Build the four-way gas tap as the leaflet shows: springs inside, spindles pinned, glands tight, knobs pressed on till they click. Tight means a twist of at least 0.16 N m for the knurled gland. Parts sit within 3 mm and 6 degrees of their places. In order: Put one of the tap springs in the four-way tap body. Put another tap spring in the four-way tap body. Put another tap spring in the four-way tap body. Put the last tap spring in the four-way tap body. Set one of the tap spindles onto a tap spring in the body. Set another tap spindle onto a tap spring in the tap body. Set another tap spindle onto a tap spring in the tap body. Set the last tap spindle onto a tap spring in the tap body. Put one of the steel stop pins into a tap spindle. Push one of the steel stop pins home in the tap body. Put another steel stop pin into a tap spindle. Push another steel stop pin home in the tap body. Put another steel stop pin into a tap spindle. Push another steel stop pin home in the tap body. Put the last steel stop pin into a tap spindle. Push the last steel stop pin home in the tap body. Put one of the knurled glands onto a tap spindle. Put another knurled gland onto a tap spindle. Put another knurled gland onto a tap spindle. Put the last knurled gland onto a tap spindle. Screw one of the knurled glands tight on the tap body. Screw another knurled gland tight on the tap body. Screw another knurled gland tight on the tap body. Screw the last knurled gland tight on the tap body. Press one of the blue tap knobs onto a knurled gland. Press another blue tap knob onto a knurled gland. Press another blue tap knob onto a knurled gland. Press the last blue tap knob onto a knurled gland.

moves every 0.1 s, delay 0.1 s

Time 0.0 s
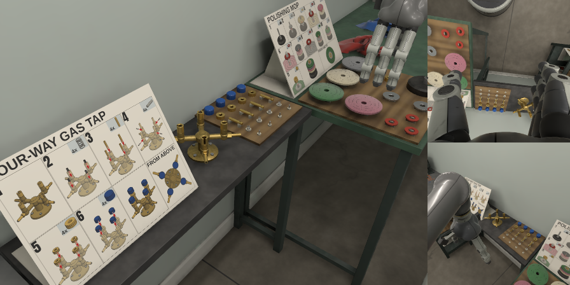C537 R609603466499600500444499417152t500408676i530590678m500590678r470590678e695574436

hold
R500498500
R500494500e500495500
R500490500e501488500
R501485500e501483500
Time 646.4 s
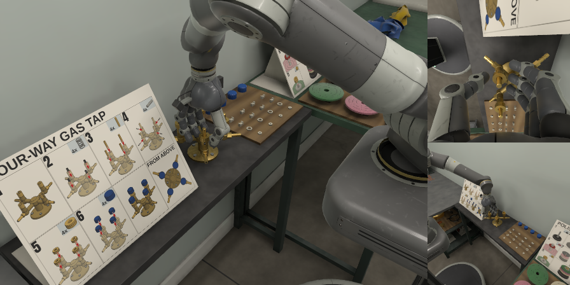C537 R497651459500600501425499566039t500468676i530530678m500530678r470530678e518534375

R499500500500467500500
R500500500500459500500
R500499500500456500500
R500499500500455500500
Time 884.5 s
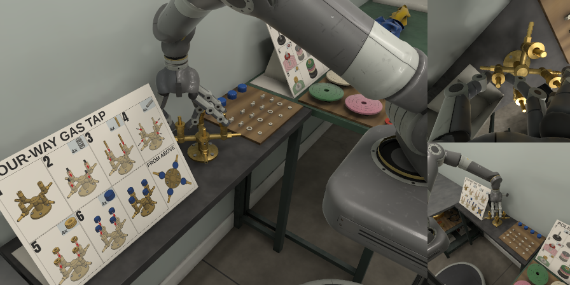C537 R480651473500600499599500513023t500474676i530623658m500521677r470622659e517532396

Rt500525490i500492506m500466484r500492506
Ri500492506r500492506
Ri500492505r500492505
Ri500492505r500492505
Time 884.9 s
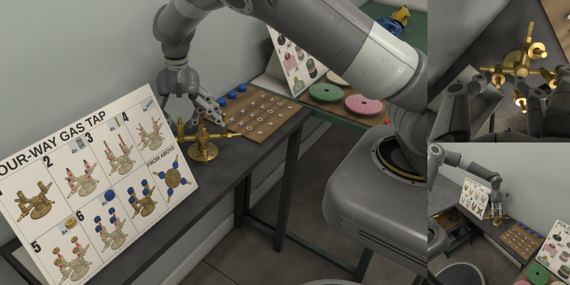C537 R480651473500600499599500513022t500475675i530613665m500521677r470613667e517533396

Ri500492505r500492505
Ri500493504r500492505
Ri500493504r500492505
Ri500493504r500493504
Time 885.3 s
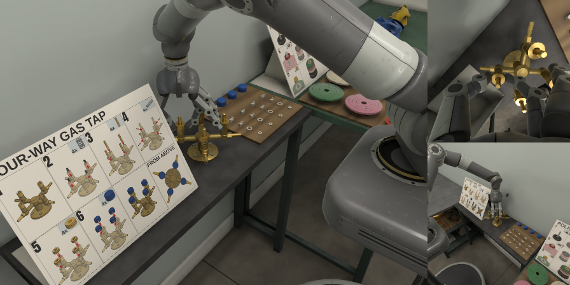C537 R480651473500600499599500513022t500475675i530604671m500521677r470603673e517533396

hold
Ri500495503
Ri500495503
R501499500500501500500
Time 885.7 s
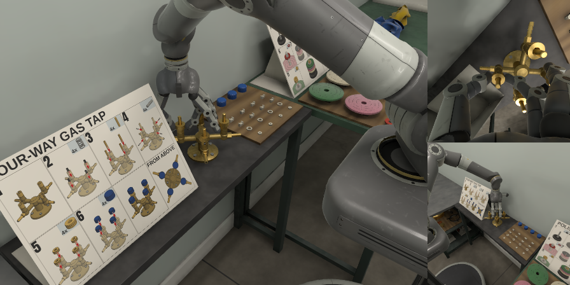C537 R480651473500600499599500513022t500475675i530598675m500521677r470598675e517533396

R501499500500503500500
R500499500500504500500
R500499500500504500500
R500499500500504500500
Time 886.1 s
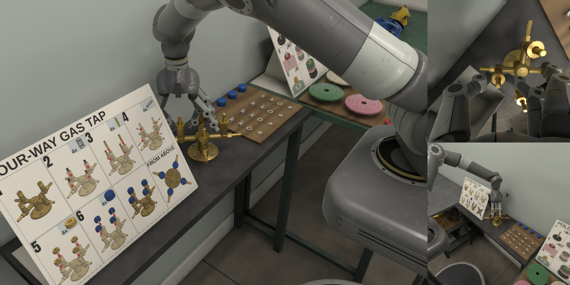C537 R480651473501600499600499508022t500475675i530595676m500521677r470598676e517533395

R501499500500504500500
R501499500500504500500
R501499500500504500500
R501499500500504500500
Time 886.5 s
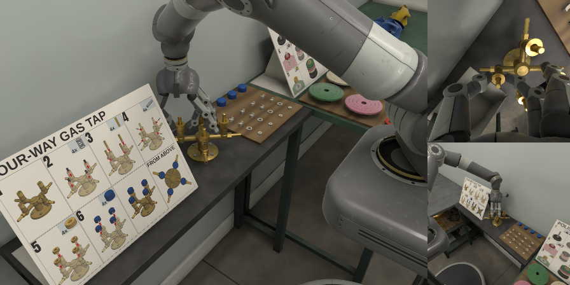C537 R480651473501600499600499503022t500475675i530595676m500521677r470598676e517533395

R501499500500503500500
R501499500500502500500
hold
R501499500500502500500
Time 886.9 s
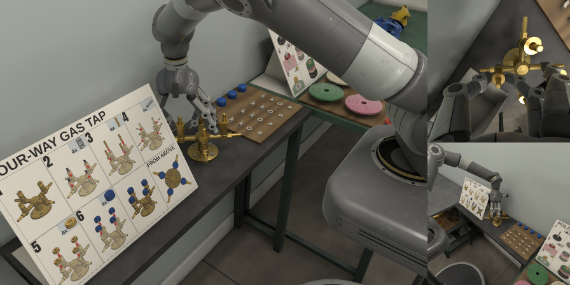C537 R480651472501600499600499500022t500475675i530595676m500521677r470598676e517533395

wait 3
Rt500522491i500499500m500469486r500499500
Rt500517494m500477491r500498500
Rt500512496m500484494
Rt500509497m500488496r500497501
Rt500507498m500491497r500498501
Rt500506498m500494498
Rt500504499i500501500m500496499r500501500
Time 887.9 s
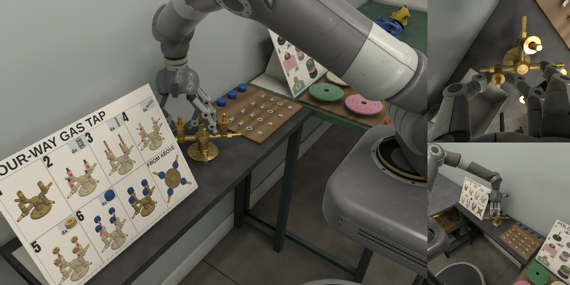C537 R480651472501600499600499498024t500474676i530594677m500521677r470594677e517533395

R500499500500497500500t500502500m500498500r500501500
R500499500500494500500t500499500i500499500m500501500
R500499501500492501500t500498500i500499500m500502500
R500498500500492501500t500497499m500503499
